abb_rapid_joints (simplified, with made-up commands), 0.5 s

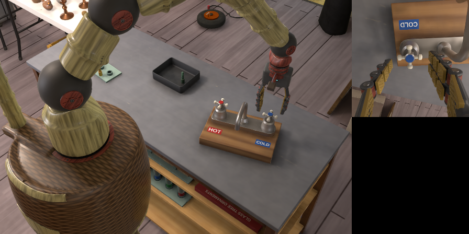R joints 31 43 31 67 0 38 -41, 615 -348 173, 1 0 -100, -18 98 0, 70. Torso joints 431. Base. Camera -399 -636 1178, 57 40 -72, 54 -84 -4
MoveAbsJ [30.9,42.7,30.8,67.4,0.1,38.3,-41.5], v10, fine, tool0;
g_MoveTo 70.0;
Set_torso [430.7];
Set_base [0.0,0.0,0.0];

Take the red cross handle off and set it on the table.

MoveAbsJ [25.3,28.8,32.8,78.7,0.0,39.2,-35.8], v300, fine, tool0;
Set_base [-0.1,0.0,0.0];
